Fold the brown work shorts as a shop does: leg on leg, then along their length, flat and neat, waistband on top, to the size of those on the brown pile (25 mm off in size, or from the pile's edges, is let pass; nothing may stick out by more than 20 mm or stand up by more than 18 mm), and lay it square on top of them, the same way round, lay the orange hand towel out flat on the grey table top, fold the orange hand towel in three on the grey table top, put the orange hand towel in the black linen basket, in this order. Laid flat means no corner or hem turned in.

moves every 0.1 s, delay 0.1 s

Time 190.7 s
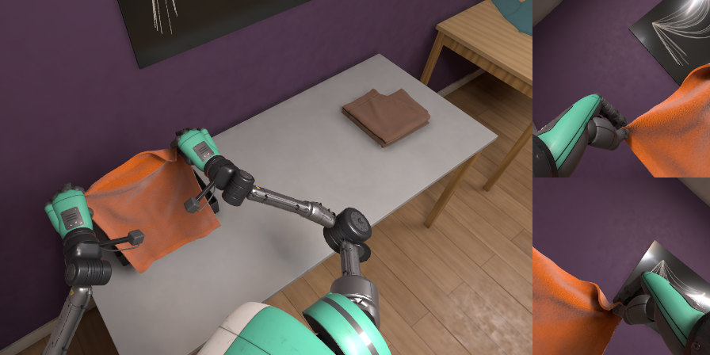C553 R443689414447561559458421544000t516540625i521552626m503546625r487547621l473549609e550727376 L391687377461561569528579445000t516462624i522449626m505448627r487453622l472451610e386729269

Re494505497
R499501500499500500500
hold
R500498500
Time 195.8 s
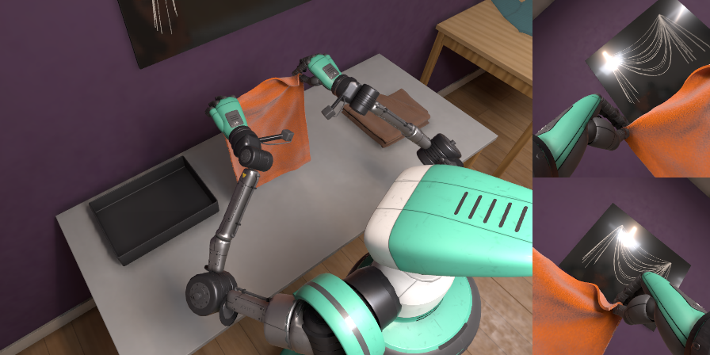C553 R523687483447562558457422545000t516540625i521552626m503546625r487547621l473549609e625728441 L471686445461562568529579445000t516462624i522449626m505448627r487453622l472451610e466729337

B505454500
B504460500
B504466500
B503472500
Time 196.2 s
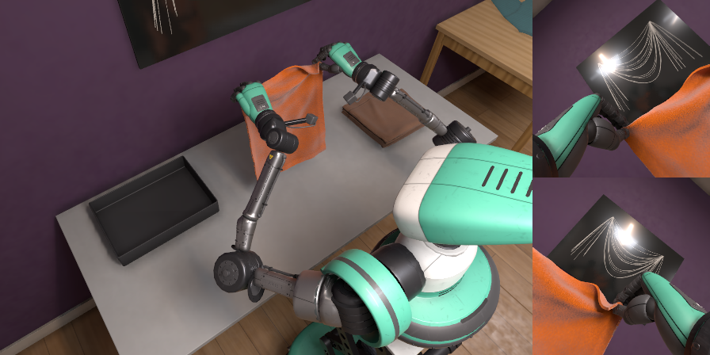C553 R538688497447562558457422545000t516540625i521552626m503546625r487547621l473549609e642728456 L486686459461562568529578445000t516462624i522449626m505448627r487453622l472451610e484729352

B502479500
B501486500
B500493500
hold
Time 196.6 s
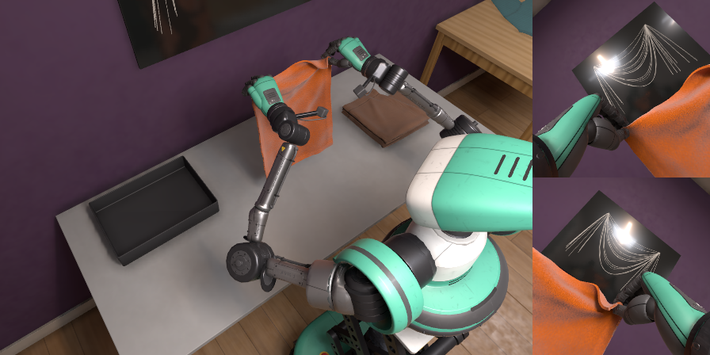C553 R543688501447562558457422545000t516540625i521552626m503546625r487547621l473549609e647728461 L491686463461562568529578445000t516462624i522449626m505448627r487453622l472451610e489729356

hold
hold
hold
hold
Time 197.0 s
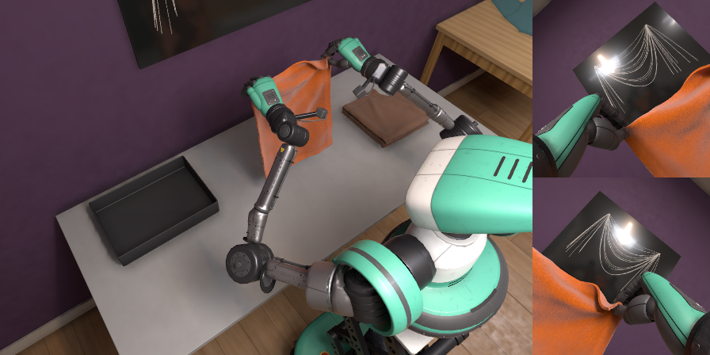C553 R542687500447562558457422545000t516540625i521552626m503546625r487547621l473549609e647728460 L490686462461562568529579445000t516462624i522449626m505448627r487453622l472451610e489729356

hold
hold
R500499499
hold
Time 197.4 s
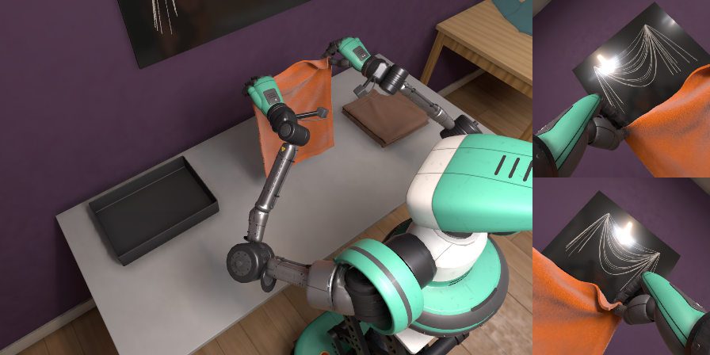C553 R543687501447562558457422545000t516540625i521552626m503546625r487547621l473549609e647728461 L491686463461562568529578445000t516462624i522449626m505448627r487453622l472451610e489729356

hold
hold
hold
hold
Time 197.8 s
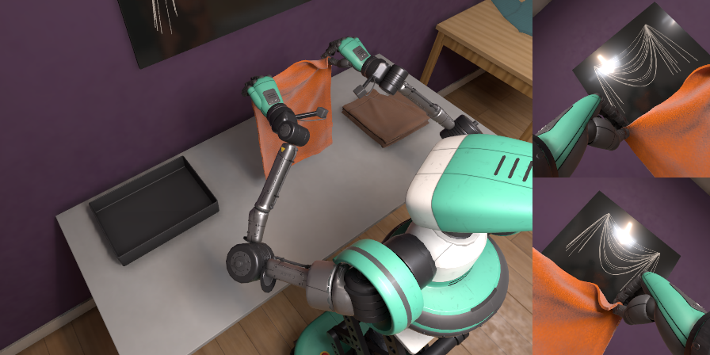C553 R543687501447562558457422545000t516540625i521552626m503546625r487547621l473549609e647727461 L491686463461562568529578445000t516462624i522449626m505448627r487453622l472451610e489729356

hold
hold
hold
hold
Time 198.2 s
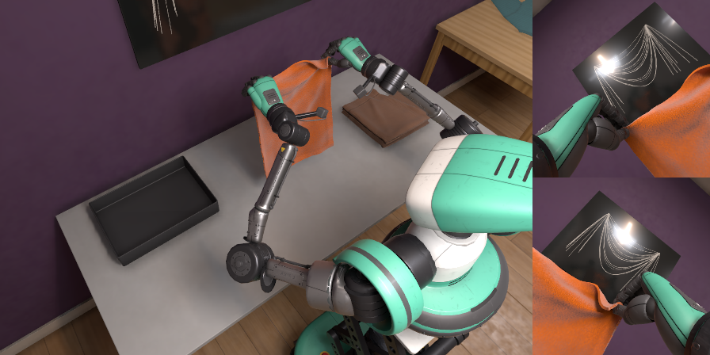C553 R543687500447562558457422545000t516540625i521552626m503546625r487547621l473549609e647727461 L491686463461562568529579445000t516462624i522449626m505448627r487453622l472451610e489729356

hold
hold
hold
hold
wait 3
